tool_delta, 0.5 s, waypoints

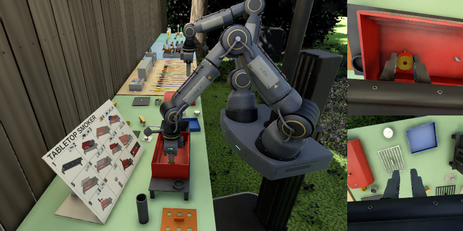R 78 378 1168, -1 100 0, -12 0 -99, 19. L -13 580 673, -1 100 0, 4 0 100, 27. Base. Camera 675, 0 48 88, 100 1 0

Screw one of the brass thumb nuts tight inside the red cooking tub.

R500500500 L500499520500500500489 B500500500
